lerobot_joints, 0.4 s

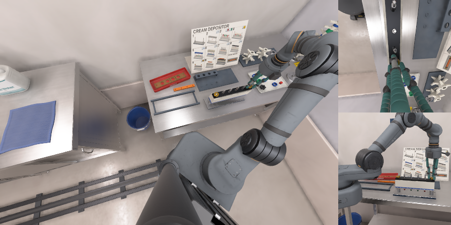R joints 19 -28 43 75 -20 72 168, 647 24 145, 0 0 -100, -3 100 0, 28. Torso joints 737. Base. Camera -15 202 765, 29 21 -93, 59 -81 0
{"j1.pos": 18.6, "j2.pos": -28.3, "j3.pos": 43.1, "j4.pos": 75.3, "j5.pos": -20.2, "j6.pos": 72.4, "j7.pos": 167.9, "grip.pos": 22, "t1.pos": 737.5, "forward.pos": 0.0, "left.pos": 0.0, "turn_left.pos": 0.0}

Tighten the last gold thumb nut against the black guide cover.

{"j1.pos": 19.5, "j2.pos": -29.5, "j3.pos": 43.3, "j4.pos": 74.9, "j5.pos": -20.3, "j6.pos": 72.6, "j7.pos": 145.8, "grip.pos": 33, "t1.pos": 737.5, "forward.pos": 0.0, "left.pos": 0.0, "turn_left.pos": 0.0}
